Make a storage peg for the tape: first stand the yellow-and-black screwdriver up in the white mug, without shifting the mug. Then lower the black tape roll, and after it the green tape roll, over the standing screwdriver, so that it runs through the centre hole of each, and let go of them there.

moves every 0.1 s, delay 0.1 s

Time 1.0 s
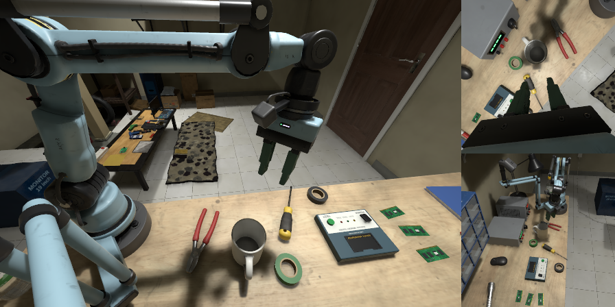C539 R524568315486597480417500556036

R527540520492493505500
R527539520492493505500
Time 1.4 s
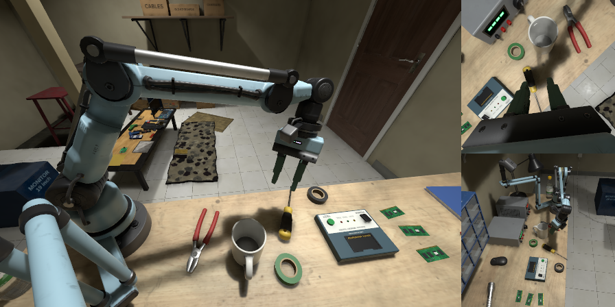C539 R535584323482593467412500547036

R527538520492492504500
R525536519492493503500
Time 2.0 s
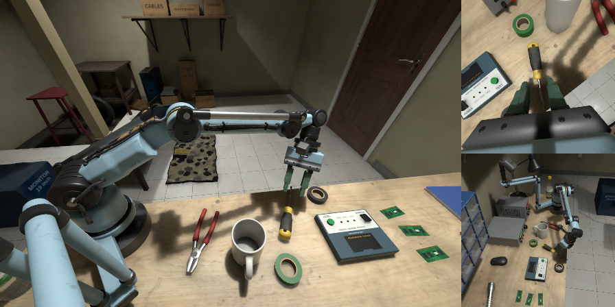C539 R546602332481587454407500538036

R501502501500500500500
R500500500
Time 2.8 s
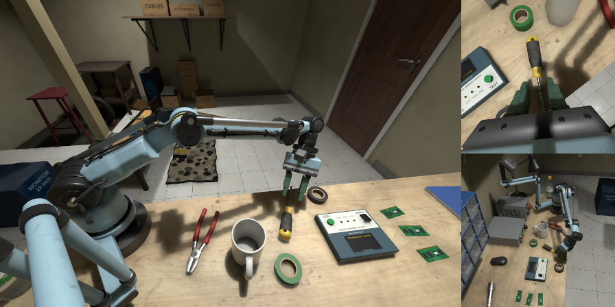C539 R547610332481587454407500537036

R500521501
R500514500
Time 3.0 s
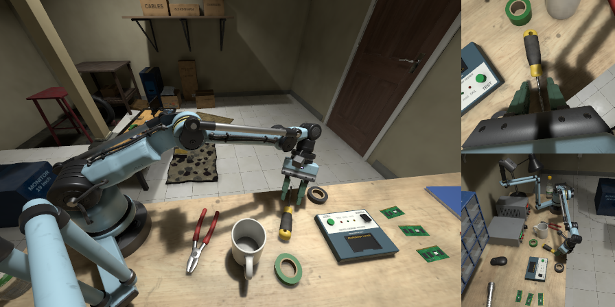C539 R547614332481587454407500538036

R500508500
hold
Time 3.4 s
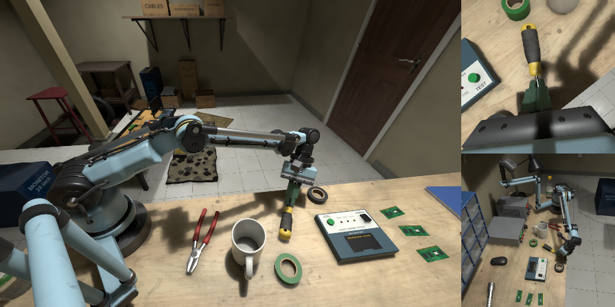C539 R547616332481587454408500538005

R499488500502502499500
R499475500504504498500
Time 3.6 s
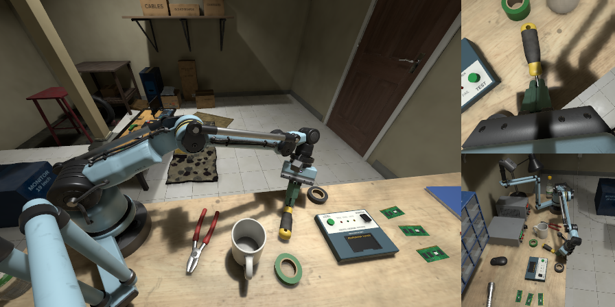C539 R547615332481587455408500539005

R498466499507507497500
R496464499510511495500
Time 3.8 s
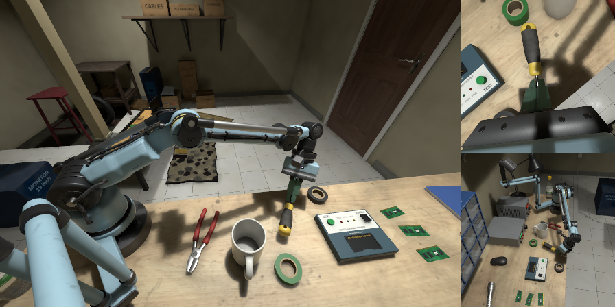C539 R546608332481590460410500543005

R495464498512513494500
R496467498512513493500
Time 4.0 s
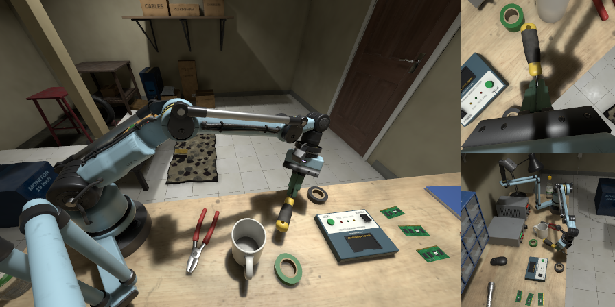C539 R545601332482593469414500551005

R496469496512513492500
R495469496512514491500
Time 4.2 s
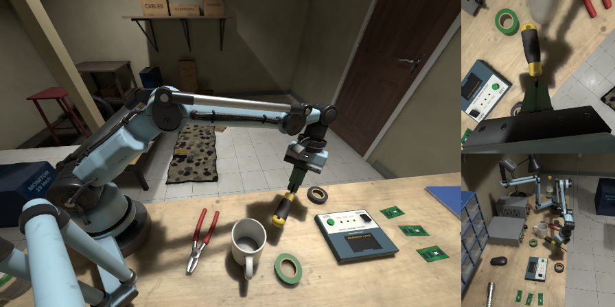C539 R544594331485597479419500559005

R494470495511514491500
R493471494510513491500
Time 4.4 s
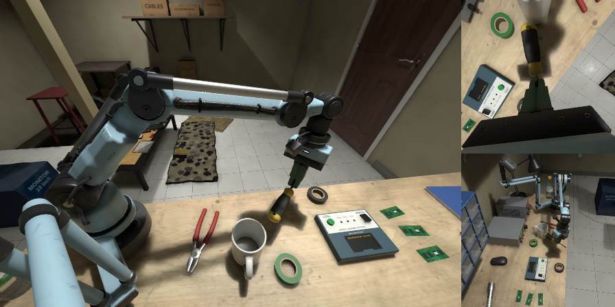C539 R543588330490599489426500567005

R492472492510513490500
R492474490510513489500
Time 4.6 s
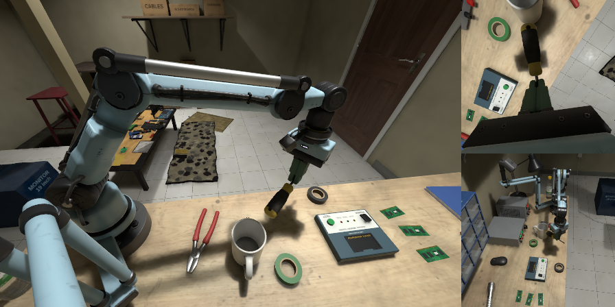C539 R542582328496600496432500574005

R491475488509514489500
R490476487508513489500
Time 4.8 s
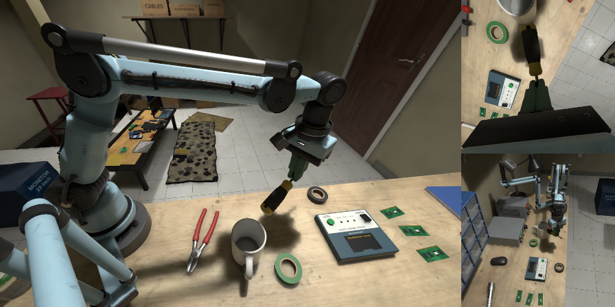C539 R540577326505600503440500580005

R488478485507513488500
R488480483507513488500
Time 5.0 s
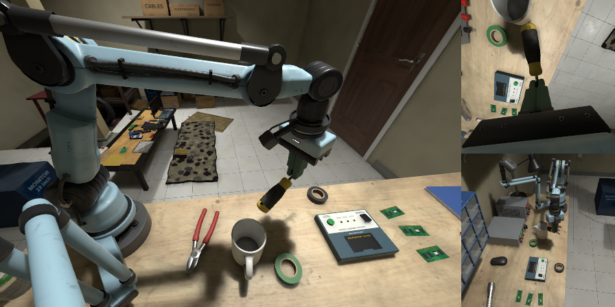C539 R537572323514599508448501585005

R486482481507514488500
R485484480506514487500
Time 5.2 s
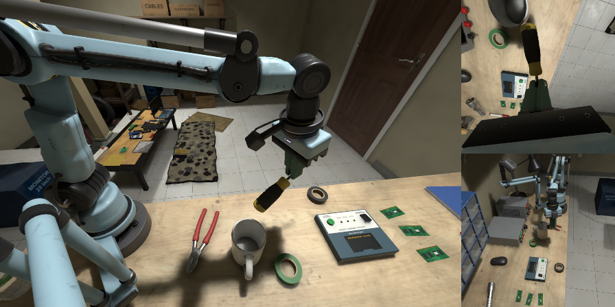C539 R535568319523597511457500590005

R484487478505513487500
R484489477505513487500
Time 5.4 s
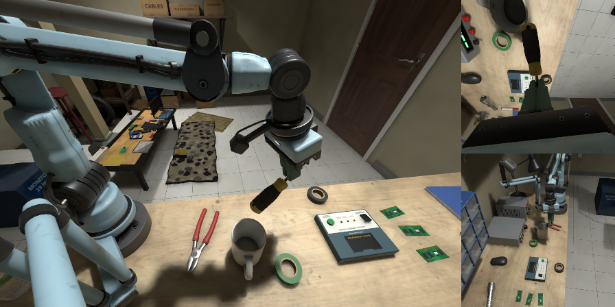C539 R531565315534593512466500594005

R483490476504513486500
R482491475503513486500
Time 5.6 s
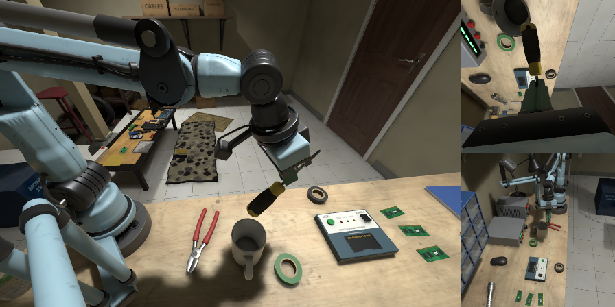C539 R528563310544589511475500597005

R482493475502512487500
R483496476502511488500
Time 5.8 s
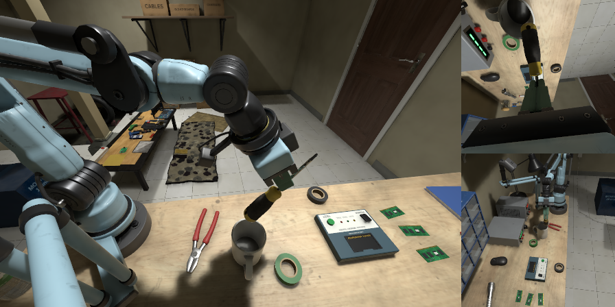C539 R524562305553584509483500599005

R486499481501509490500
R490502487501506493500
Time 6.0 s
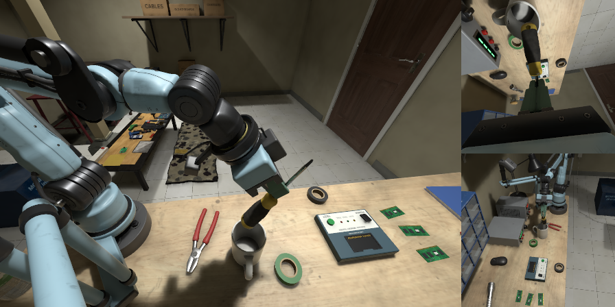C539 R521562300560580506490500600005

R495502493500503496500
hold
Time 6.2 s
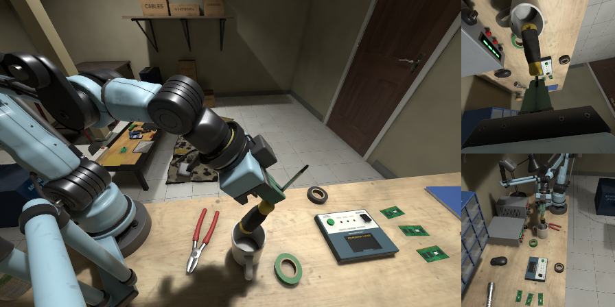C539 R520562299563577504493500600005

hold
hold
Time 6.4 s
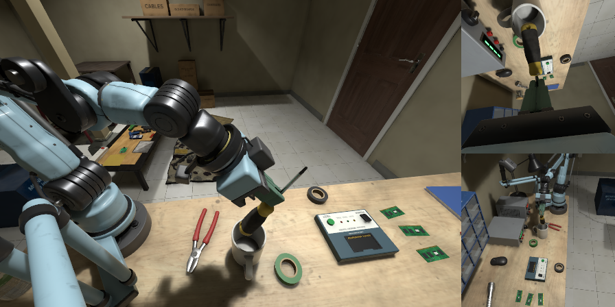C539 R520562299563577504493501600005

R500508500500500499500
R499517500500500498500
R498526499500500498500
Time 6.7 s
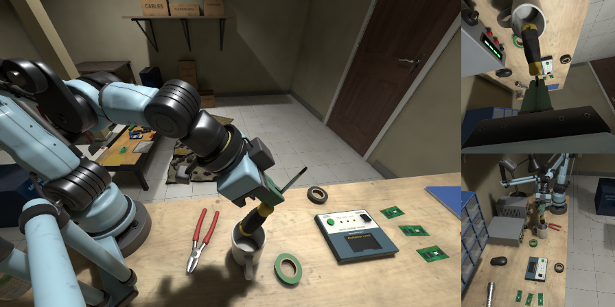C539 R520564299564577504493501600005

R497531499500500498500
R497534499
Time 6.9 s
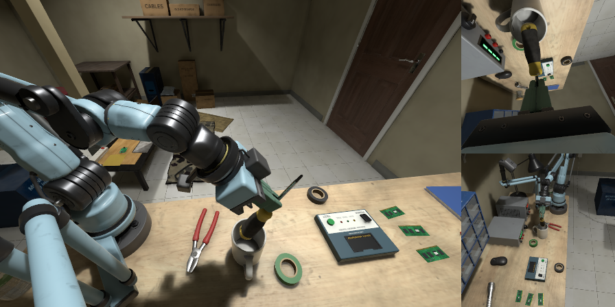C539 R519570298565576504493501600005

R496534499
R496531500
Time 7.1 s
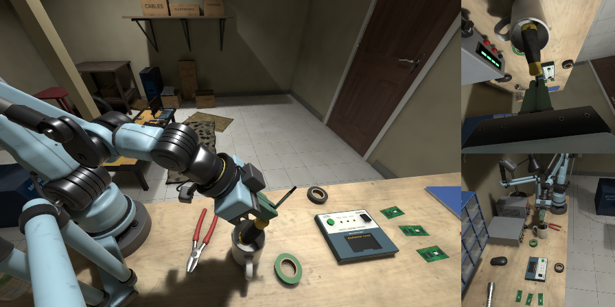C539 R519577298566575504493501600005

R497526500
R498519500
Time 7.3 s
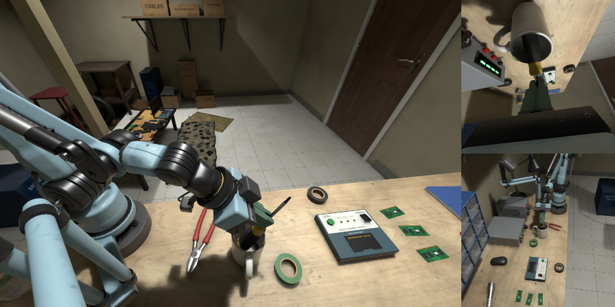C539 R518584298566575504493501600005

R498513500500499500539
R499506500
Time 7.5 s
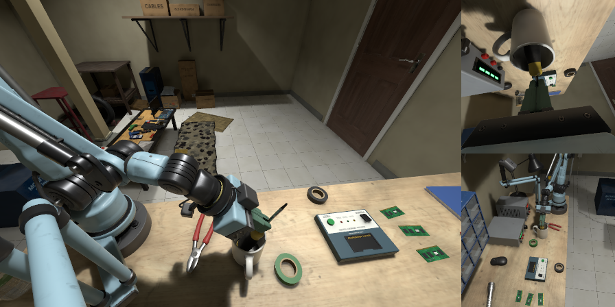C539 R517587298566575504493501600005

R499502499500500500500
hold
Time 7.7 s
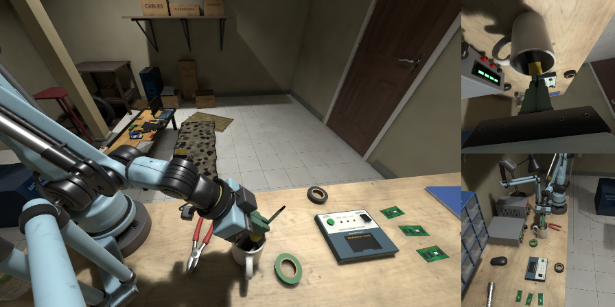C539 R517588298566575505492501600005

R500500500
hold
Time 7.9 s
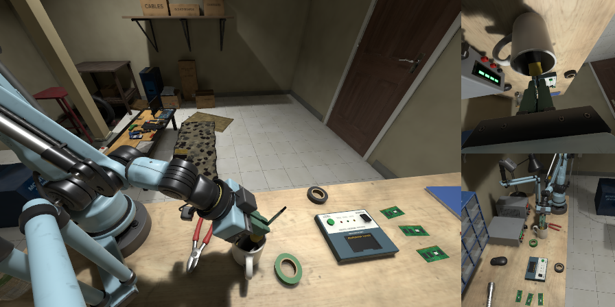C539 R517588298566575504493501600016

hold
hold
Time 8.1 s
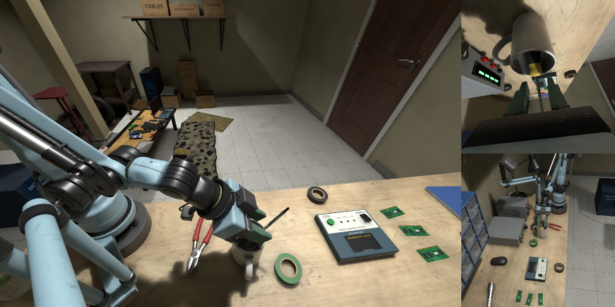C539 R517588298566575504493501600044

hold
hold
R491493503500501501538
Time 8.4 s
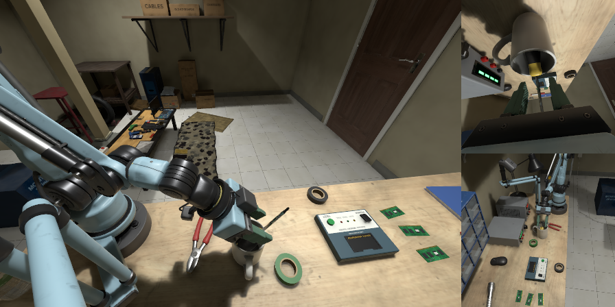C539 R517588298566575504493501600044

R484487508500502503500
R482486518500502505500
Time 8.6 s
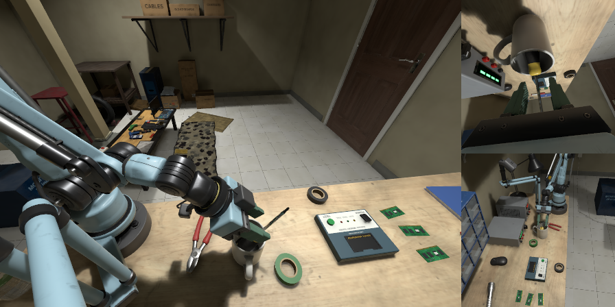C539 R514586300565576503494501600044

R487488527500503506500
R499494536500502508500
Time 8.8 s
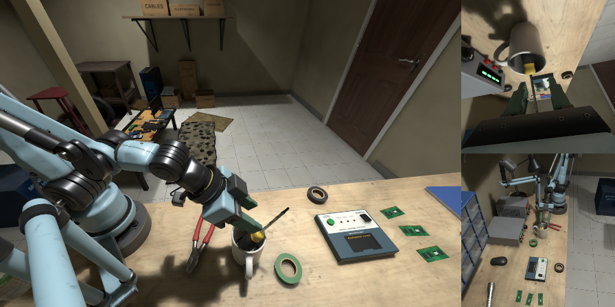C539 R511583305561579502496501600053

R514500540500502508500
R527505539500501509500
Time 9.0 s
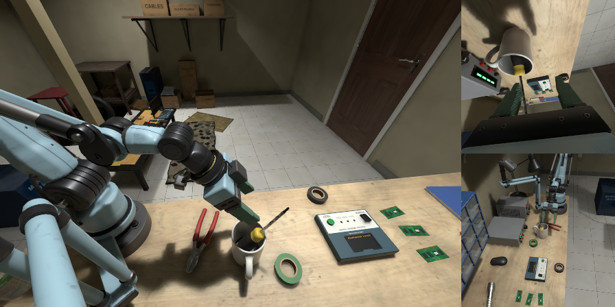C539 R513583313557582501497501600082

R536510534500501509500
R542513529500500509500
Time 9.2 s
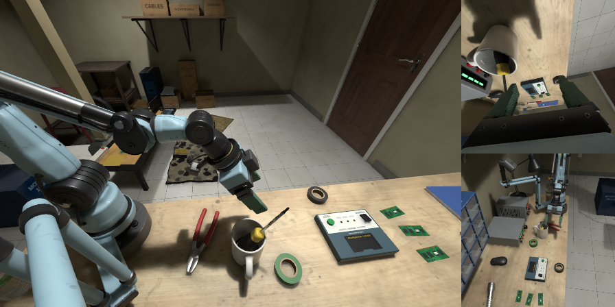C539 R521585320551586500498501600082

R545515525500500508500
R546516521500500508500
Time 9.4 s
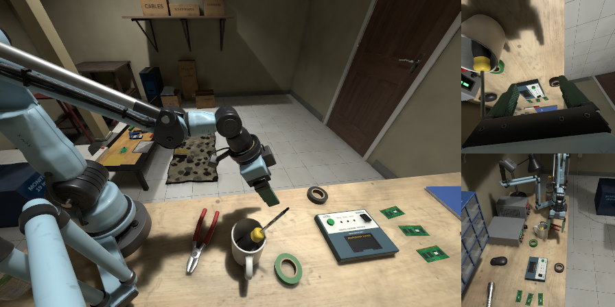C539 R530588325546589500498501600082

R547517518501500508500
R548516517501500509500
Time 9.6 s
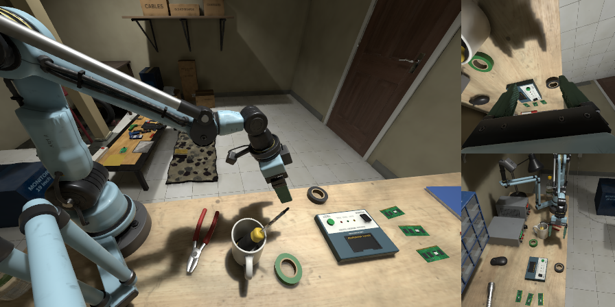C539 R540591329540591500498501600082

R548516516500500508500
R549517515500500508500
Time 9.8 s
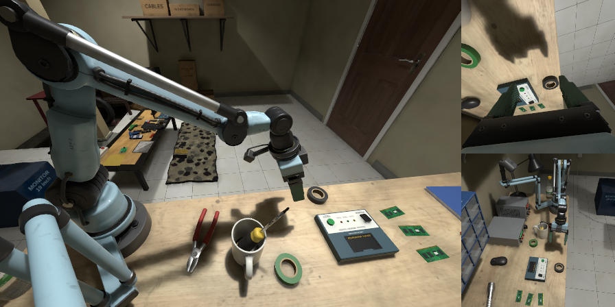C539 R550594333534594500498500600082

R547517514500500508500
R544517513500500508500
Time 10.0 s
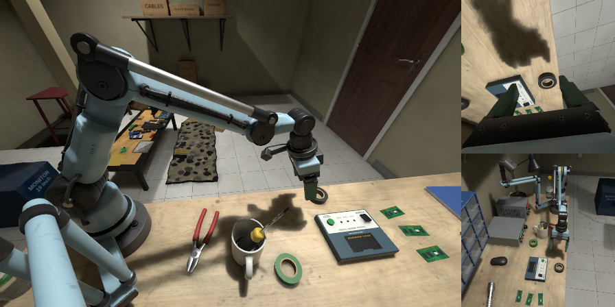C539 R559598336528596500498500600082

R540517512500500506500
R529517509500500504500
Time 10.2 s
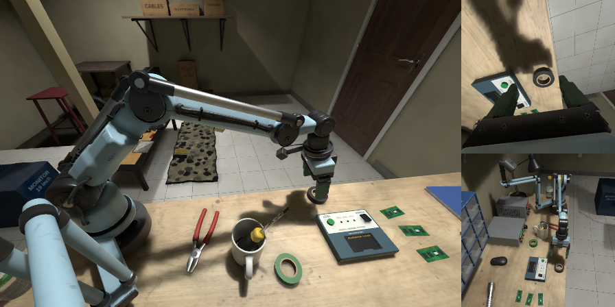C539 R568602338523597500499500600082

R519516506500500503500
R510510502
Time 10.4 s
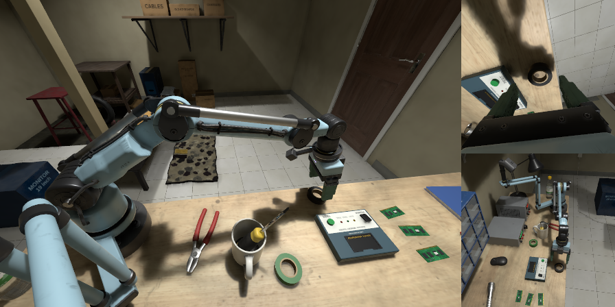C539 R572605339521598500499500600082

hold
R501500500
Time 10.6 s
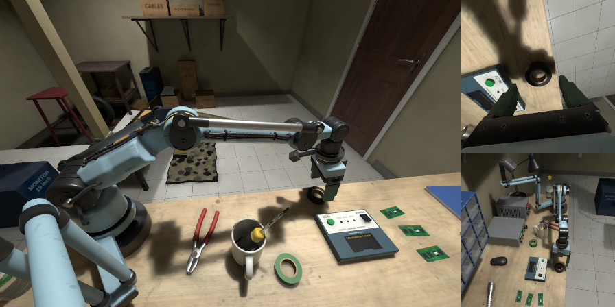C539 R573606339520598500499500600082

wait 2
R500508500
R500517501
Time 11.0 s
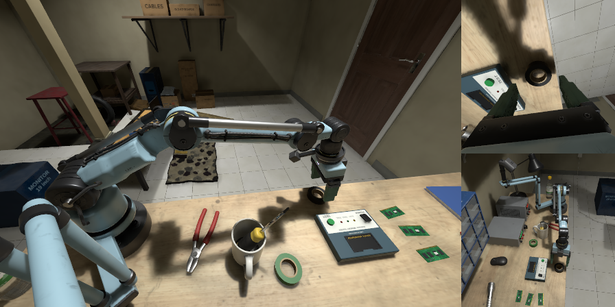C539 R573606340521598500499500600082

R500522501
R501522501500500500460
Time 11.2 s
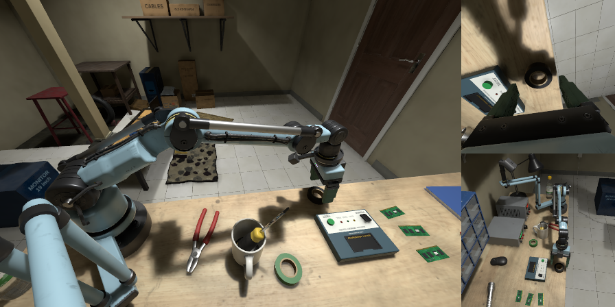C539 R573611340521598500499500600082

R501517501500500500460
R500512501500500500460
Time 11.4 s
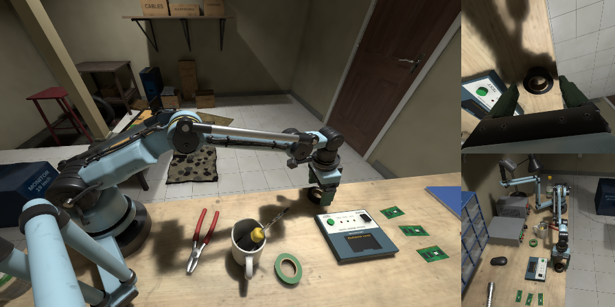C539 R573615340521598500499500600082

R499506500
R500503500500500500460
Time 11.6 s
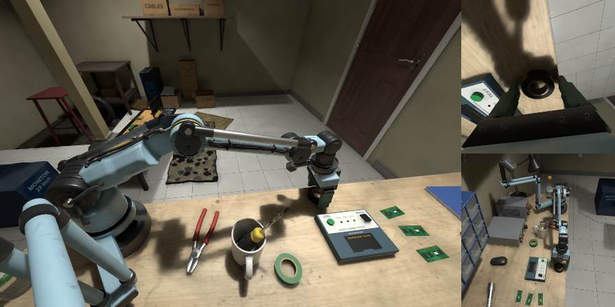C539 R573617340521598500499500600063

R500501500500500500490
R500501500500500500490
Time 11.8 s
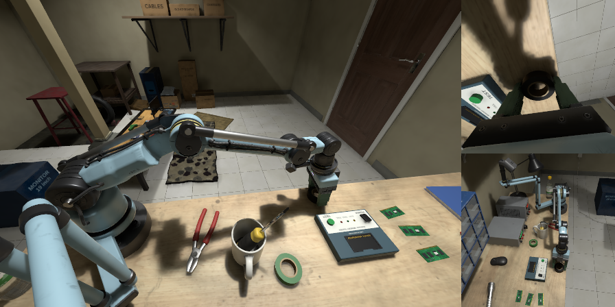C539 R573617340521598500499500600060

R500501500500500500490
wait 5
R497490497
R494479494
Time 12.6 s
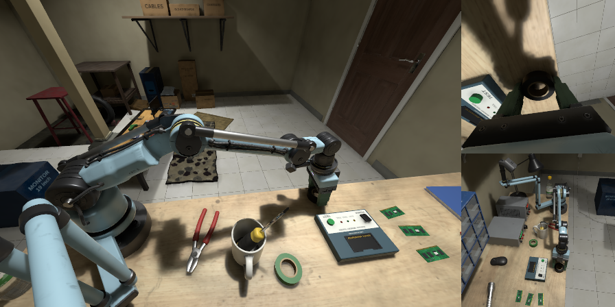C539 R573616340521598500499500600060

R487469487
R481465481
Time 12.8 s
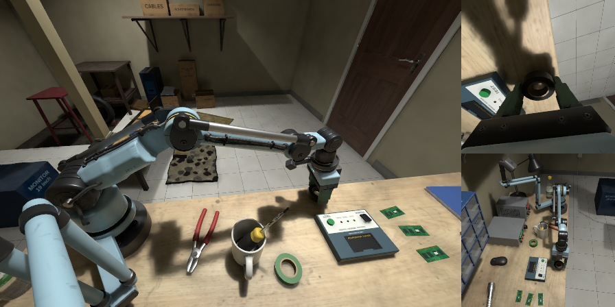C539 R570610338521598500498500600061

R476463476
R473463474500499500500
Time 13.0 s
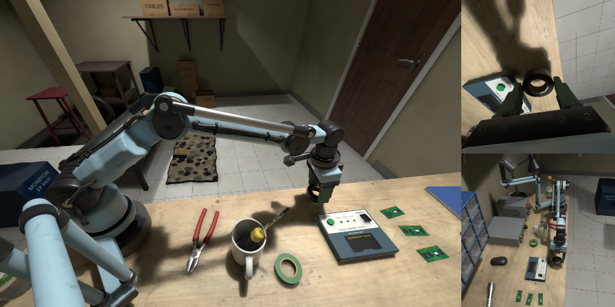C539 R566602333521598500498500600061

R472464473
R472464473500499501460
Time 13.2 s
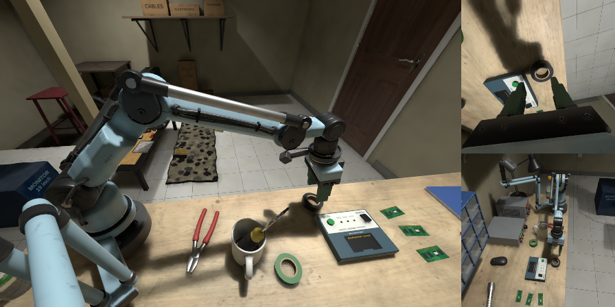C539 R560595327522598500497500600050

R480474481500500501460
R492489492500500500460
